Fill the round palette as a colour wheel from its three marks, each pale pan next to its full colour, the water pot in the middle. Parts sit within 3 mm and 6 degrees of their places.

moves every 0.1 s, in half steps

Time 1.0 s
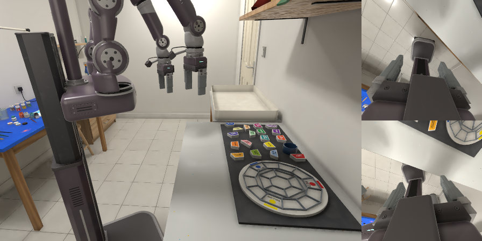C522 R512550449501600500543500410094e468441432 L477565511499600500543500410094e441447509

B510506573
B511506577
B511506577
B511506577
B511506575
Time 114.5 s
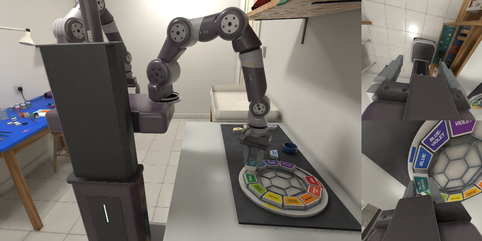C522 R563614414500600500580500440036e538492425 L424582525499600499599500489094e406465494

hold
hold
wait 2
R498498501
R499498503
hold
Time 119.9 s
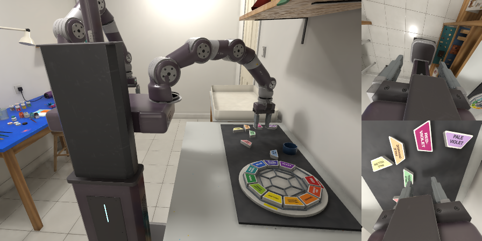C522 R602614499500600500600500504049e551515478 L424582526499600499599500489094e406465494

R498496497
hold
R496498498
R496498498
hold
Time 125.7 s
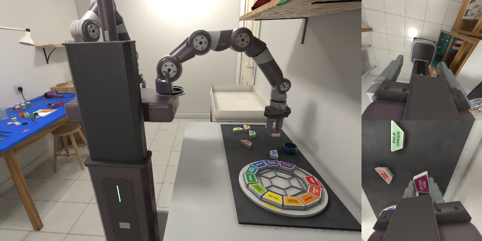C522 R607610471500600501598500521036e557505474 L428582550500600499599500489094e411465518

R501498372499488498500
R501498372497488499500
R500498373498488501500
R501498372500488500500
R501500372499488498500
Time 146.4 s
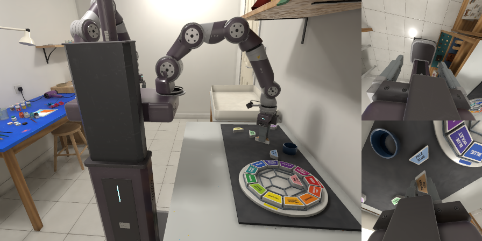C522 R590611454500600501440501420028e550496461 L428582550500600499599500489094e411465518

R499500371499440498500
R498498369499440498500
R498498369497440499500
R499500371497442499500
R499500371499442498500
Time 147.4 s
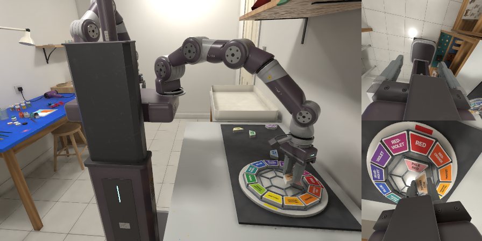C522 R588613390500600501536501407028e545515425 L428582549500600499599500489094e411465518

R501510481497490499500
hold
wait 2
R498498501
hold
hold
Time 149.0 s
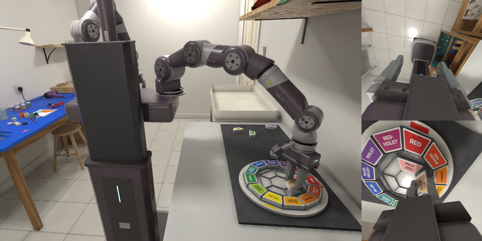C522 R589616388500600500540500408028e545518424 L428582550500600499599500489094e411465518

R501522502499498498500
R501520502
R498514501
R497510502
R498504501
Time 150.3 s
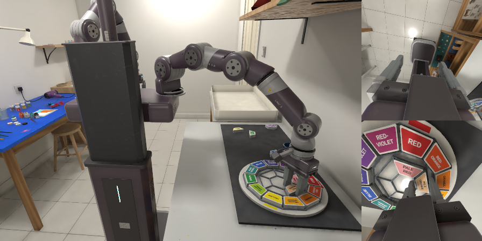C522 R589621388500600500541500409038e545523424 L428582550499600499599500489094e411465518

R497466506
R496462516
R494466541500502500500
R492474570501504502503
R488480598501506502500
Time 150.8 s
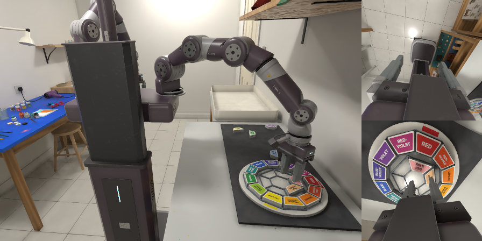C522 R588612396500600500539500408041e545511428 L428582549499600499599500489094e411465518

R484488619500506500500
R483494626500506500500
R483496626501508502500
R484498627501508502500
R484500627501506502500
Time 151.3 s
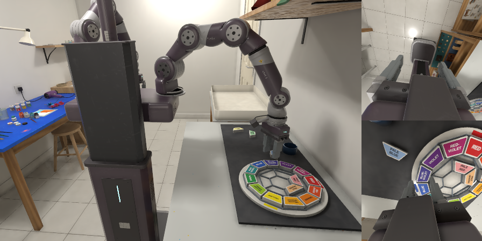C522 R585610430500600499533499406041e547497447 L428582550499600499599501489094e411465518

R483498626503506501500
R483498626503506501500
R482498628501506502500
R484498627500508500500
R483500626502508499500
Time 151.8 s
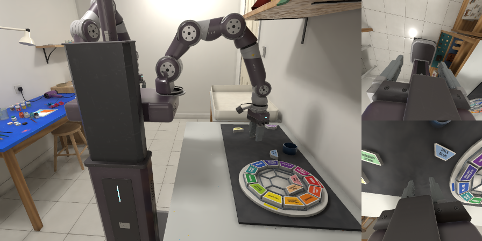C522 R581610464500600499527499404041e547492468 L428582550499600499599501489094e411465518

R485500625503506501500
R483498626503506501500
R484498627503506501500
R486504622503506501500
R485508613502506499500
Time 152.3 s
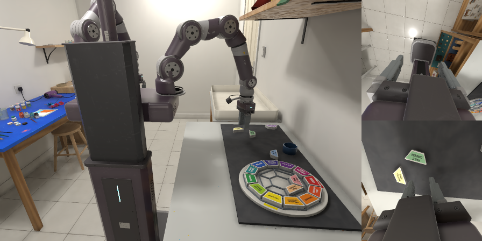C522 R577611499500600499521499402041e545493490 L428582550499600499599501489094e411465518

R489514592502506499500
R492516570
R494518541
R497516518
R499508505
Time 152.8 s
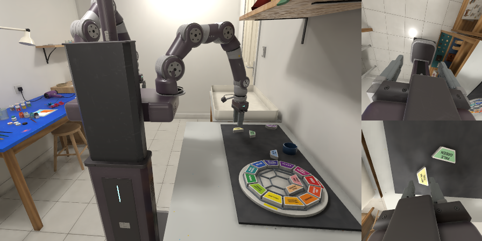C522 R576616515500600499518499402041e545498501 L428582550499600499599500489094e411465518

R498502501
hold
hold
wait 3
R500498496
hold
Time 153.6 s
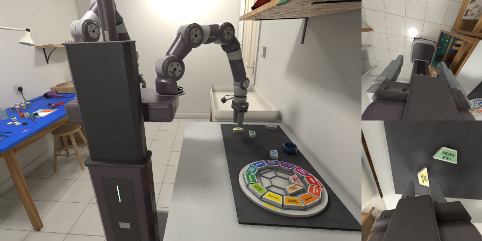C522 R576616515500600500518500402041e545498501 L428582550499600499599500489094e411465518

R498498497500502500500
hold
hold
R497508495
R496520493
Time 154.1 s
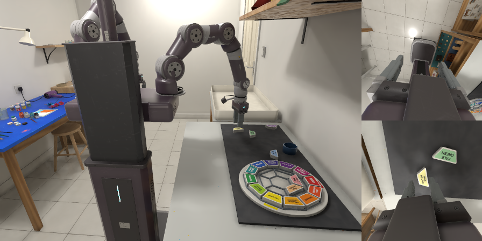C522 R576617515500600500518500402041e545499501 L428582550499600499599500489094e411465518

R496528493
R495532496
R499522498
R499508498
R496500498
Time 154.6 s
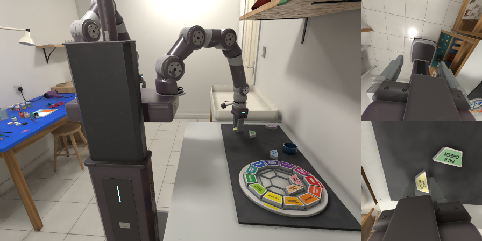C522 R576624514500600500518500402041e547504501 L428582550499600499599500489094e411465518

hold
R497498499
R499498498500500500482
R499498498
hold
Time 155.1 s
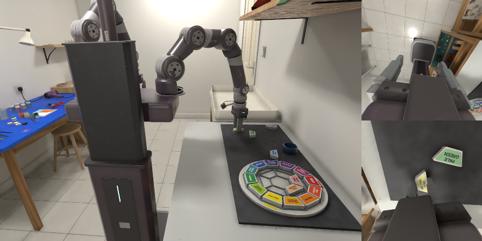C522 R575624514500600500518500402028e547504501 L428582550499600499599500489094e411465518

hold
hold
R497498499502500499492
hold
hold
R499484498
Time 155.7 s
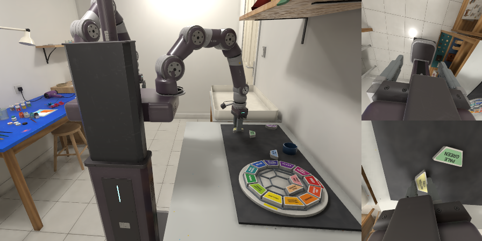C522 R575624514500600500518500402028e547504501 L428582550499600499599500489094e411465518

R498470497
R499458494497502499500
R498452485498504501490
R500456456500508500500
R498466422500514500500
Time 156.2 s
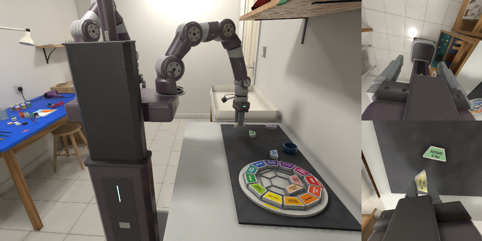C522 R575613507500600500513500401028e544495497 L428582550499600499599500489094e411465518

R499478392500520500500
R500488370498524501500
R501494363498524501500
R500498361498526501500
R500500361497526499500
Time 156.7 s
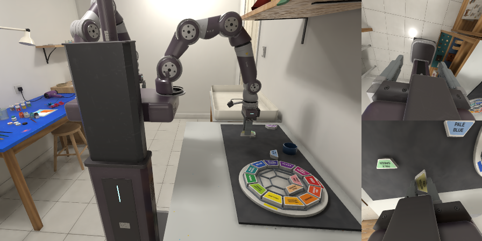C522 R576611472500600501490501400028e546491474 L428582550500600499599500489094e411465518

R501500358497526499500
R501498358497526499500
R501498358497526499500
R502500360497526499500
R502500360498526501500
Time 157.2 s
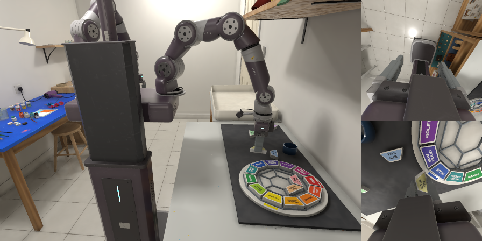C522 R576611437500600501469501405028e544493450 L428582550500600499599500489094e411465518

R502498360498526501500
R502500360497526499500
R502504365497526499500
R500506373497524499500
R500508398497518499500
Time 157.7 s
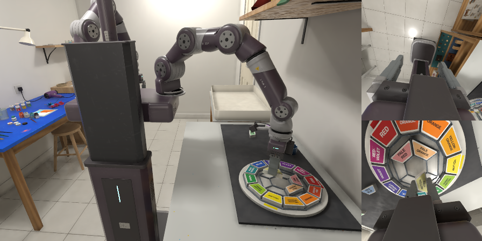C522 R577612397500600501445501416028e540503429 L428582550500600499599500489094e411465518

R501512423497514499500
R501512453497508499500
R500510479497504499500
hold
hold
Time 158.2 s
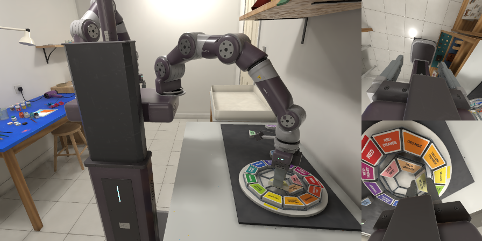C522 R577614388500600499441500419028e540509423 L428582550500600499599500489094e411465518

R498498501
hold
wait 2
R498498504
R499498505
hold
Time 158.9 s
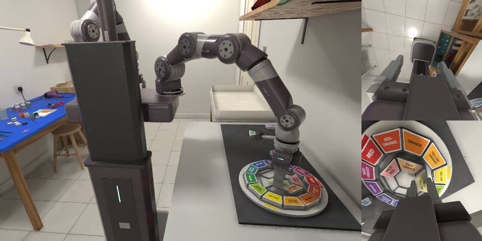C522 R577614389500600499441500419028e540509423 L428582550499600499599500489094e411465518

hold
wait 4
R497506502
R497516502502500499500
R497520502
R497520502
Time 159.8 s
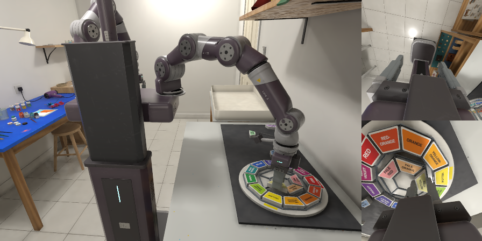C522 R577617389500600500441500419028e540512423 L428582550500600499599500489094e411465518

R498514501
R498510501
R498504501
R498500501500500500510
hold
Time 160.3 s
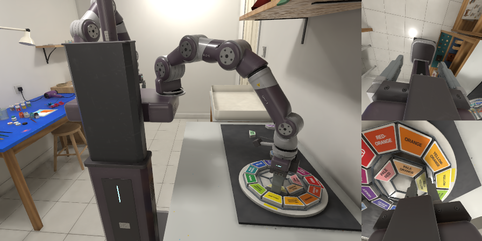C522 R577620389500600500441500419033e540514422 L428582550499600499599500489094e411465518

hold
hold
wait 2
R498488501
R499478503498500501500
R500468507
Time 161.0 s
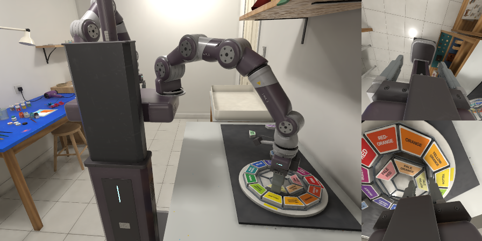C522 R577619389500600500441500419038e540512423 L428582550499600499599500489094e411465518

R500464516500504500500
R503468545500514500500
R508474577500524500503
R513482609500532500500
R516490630500540500500
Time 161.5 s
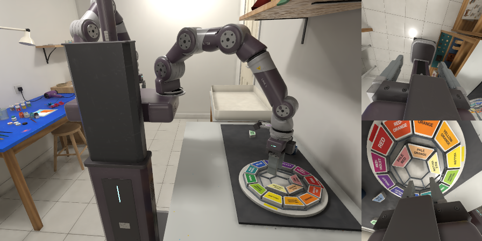C522 R579611405500600499428500430041e542502432 L428582549499600500599501489094e411465518

R516494639500542500500
R516496641501542502500
R516498641503544501500
R515500640502544499500
R516498639500542500500
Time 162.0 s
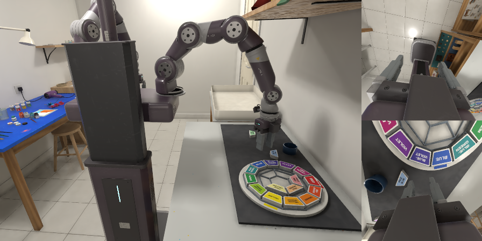C522 R584611443500600499406500465041e548495455 L428582550499600499599501489094e411465518

R516498639502542499500
R518498638502542499500
R519500639502544499500
R518504633502542499500
R514508624502538499500
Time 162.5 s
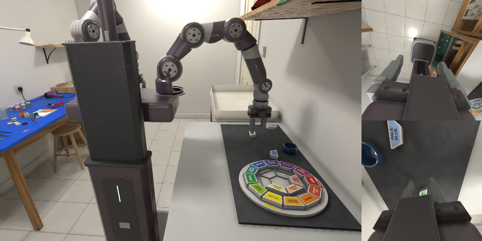C522 R589611477500600499400500501041e551496479 L428582550499600499599501489094e411465518

R512512604502530499500
R510516577502524499500
R506518545503514501500
R502514520504506500500
R501508506
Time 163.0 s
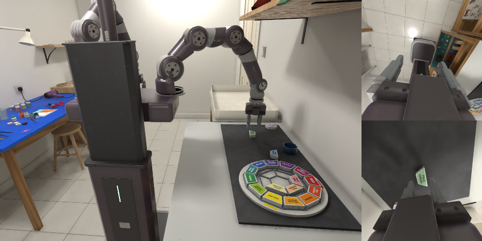C522 R592616499499600500403499523041e552502490 L428582550499600499599500489094e411465518

hold
R497500499499500498500
hold
hold
hold
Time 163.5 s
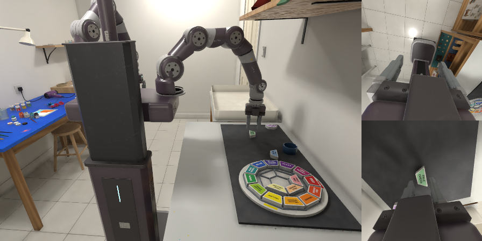C522 R592616500500600500403500524041e552503490 L428582550499600499599500489094e411465518

hold
hold
R498498497
R497498495
hold
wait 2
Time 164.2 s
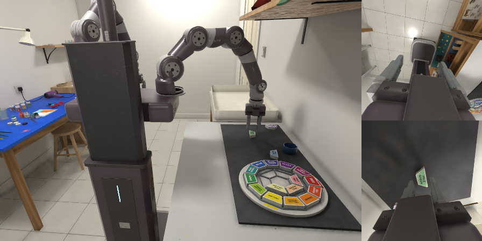C522 R592616499500600500403500524041e552502490 L428582550499600499599500489094e411465518

R499508498
R499520498
R499530498
R499530498502500499500
R496520498
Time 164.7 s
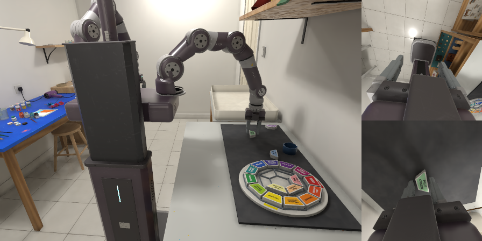C522 R592623499500600500403500524041e554507490 L428582550499600499599500489094e411465518

R496510498
hold
hold
R498498501500500500482
hold
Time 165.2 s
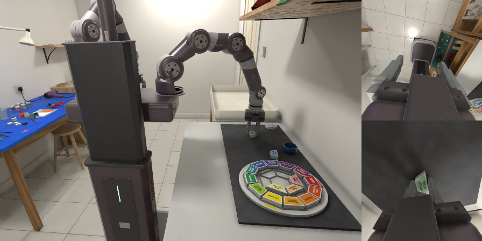C522 R592624499500600500403500524028e554509490 L428582550499600499599500489094e411465518

R499498498
hold
hold
R497498499500500500492
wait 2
R499484498
R498468497
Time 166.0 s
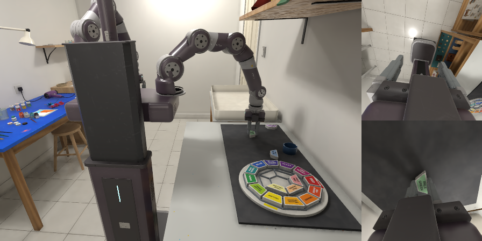C522 R592623499500600500403500524028e554508490 L428582550499600499599500489094e411465518

R497456495
R495450487500500500490
R490454459500498500500
R485466430
R480478403500498500500
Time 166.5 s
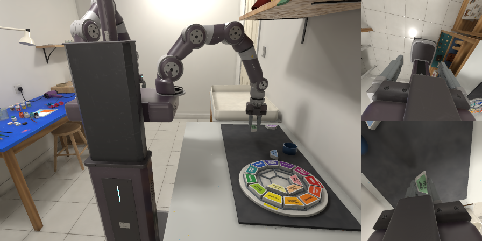C522 R590612490500600500403500523028e551497484 L428582550499600499599500489094e411465518

R476488384500496500500
R474494376498494501500
R473496375498494501500
R472498373498496501500
R474498376498496501500
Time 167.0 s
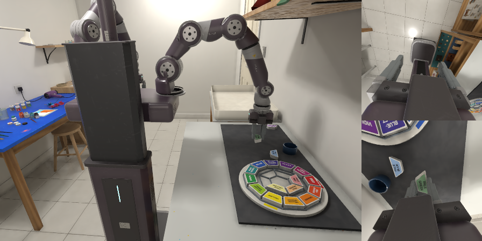C522 R583610457500600501402500518028e548493463 L428582550500600499599500489094e411465518

R473500375498496501500
R474500372497496499500
R475500373497494499500
R476500375500494500500
R476502380500496500500
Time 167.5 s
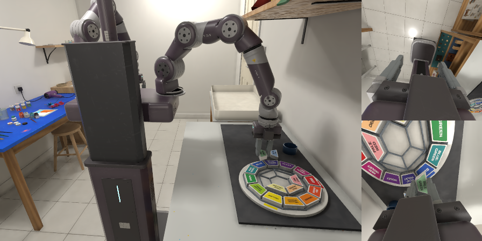C522 R577611426500600501401500514028e542496441 L428582550500600499599500489094e411465518

R476504387497496499500
R480508407
R486512432498498501500
R492512458498498501500
R496510481
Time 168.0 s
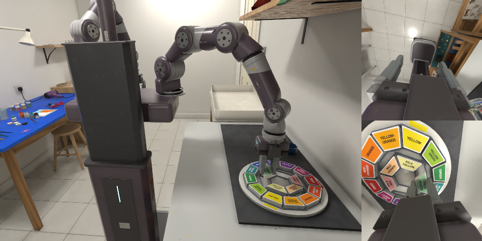C522 R572613401500600501401500511028e539502428 L428582550500600499599500489094e411465518

R499504494
hold
hold
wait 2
R499498503
R499498505
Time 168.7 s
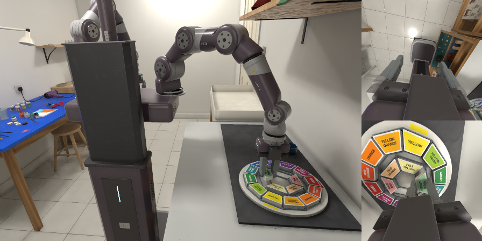C522 R572614400500600500401500511028e539503428 L428582550499600499599500489094e411465518

hold
hold
hold
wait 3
R500508500
R499518498499498498500
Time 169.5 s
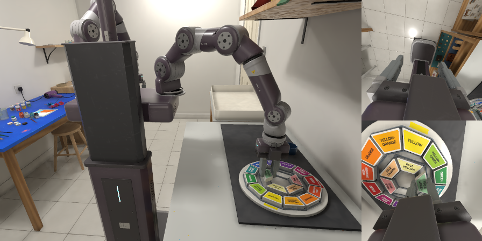C522 R572616400500600500401500511028e539503428 L428582550500600499599500489094e411465518

R499522498
R498520501
R498516501
R498510501
R498504501
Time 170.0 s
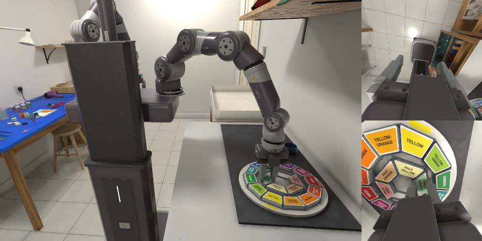C522 R572621400500600500401500510028e540508427 L428582550499600499599500489094e411465518

R498502501500500500510
hold
hold
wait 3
R498488501
R498476501
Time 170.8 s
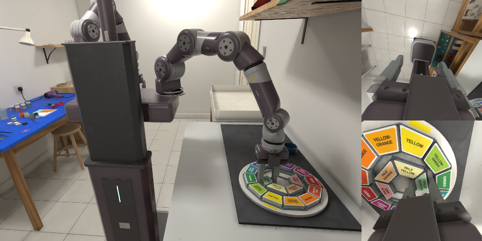C522 R572620400500600500401500510038e540507427 L428582550499600499599500489094e411465518

R499466505
R504462511500502500500
R517466534500504500500
R531474556500506500503
R542484580500510500500
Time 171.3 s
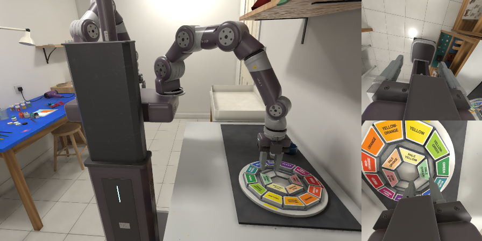C522 R576612407500600500401500513041e541500433 L428582550499600499599500489094e411465518

R552490597500512500500
R556494604501512502500
R555498602500512500500
R552504601502512499500
R548508595502510499500
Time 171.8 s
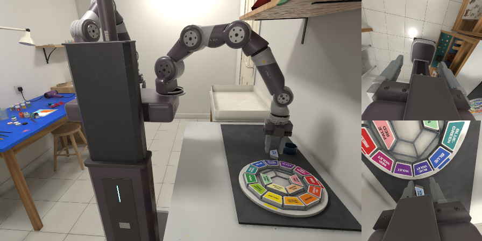C522 R590611431500600499403500523041e550500449 L428582550499600499599500489094e411465518

R540512576502508499500
R530518555502508499500
R517518534
R507514517
R502508503
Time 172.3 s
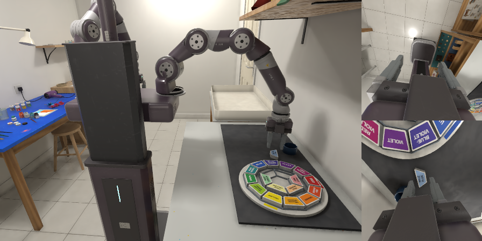C522 R599616447500600500405500530041e555505457 L428582550499600499599500489094e411465518

R500502500
hold
hold
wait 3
R496498498
hold
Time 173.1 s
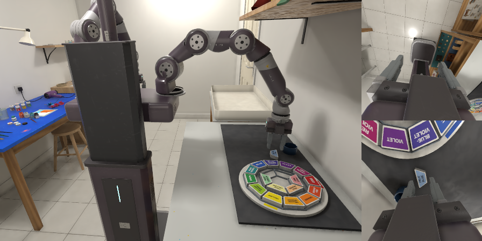C522 R599616447500600500404500530041e555506457 L428582550499600499599500489094e411465518

hold
R500498500
R500500500
R498510501
R496520500
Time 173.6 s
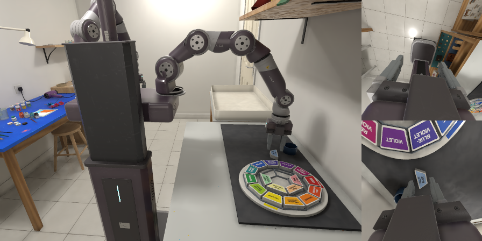C522 R599617447500600500404500530041e555507457 L428582550499600499599500489094e411465518

R496530500
R498532501
R498522501
R497510499
R497502499
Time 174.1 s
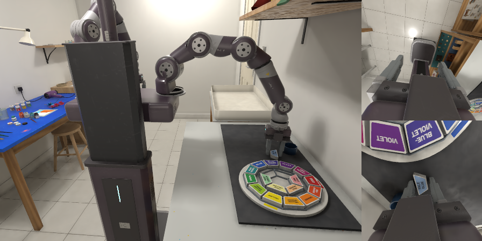C522 R599624447500600500404500530041e557512457 L428582550499600499599500489094e411465518

hold
R500498500499500498482
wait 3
R497498499
R497498499500500500492
hold
hold
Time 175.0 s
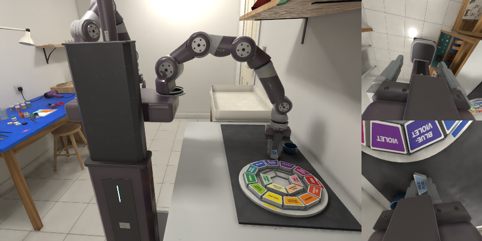C522 R599624447500600500404501530028e557512457 L428582550499600499599500489094e411465518

R498484501
R497468499
R496456498501496502500
R494450494501490502490
R488456484501470502500
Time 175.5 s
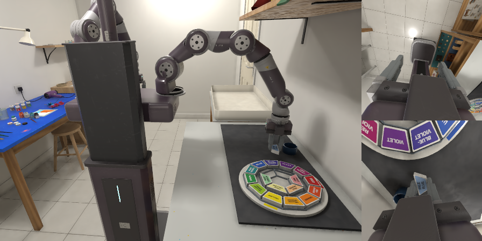C522 R598616447500600500403500526028e555505457 L428582550499600499599500489094e411465518

R485466470500448500500
R477478458500426500500
R471488450500412500500
R469494446500406500500
R470496445500404500500
